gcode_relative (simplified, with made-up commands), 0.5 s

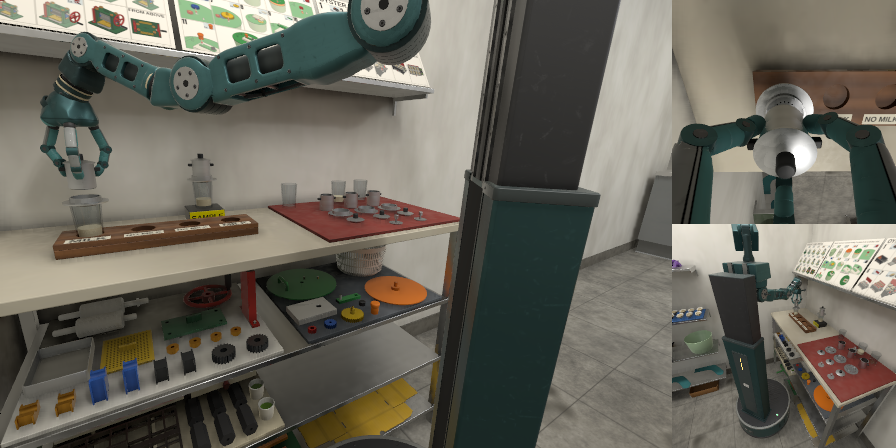R 735 -41 176, 0 0 -100, -97 -25 0, 44, tips 0 -30 152, 26 15 152, -27 16 152. Base. Camera 34 527 266, 21 -94 -26, -97 -22 3

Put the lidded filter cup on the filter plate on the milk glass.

G91 G1 X0.5 Y-0.6 Z-22.7 A0.3 B1.0 C0.0 S29.2
M100 (middle) 0.1 1.0 -0.1
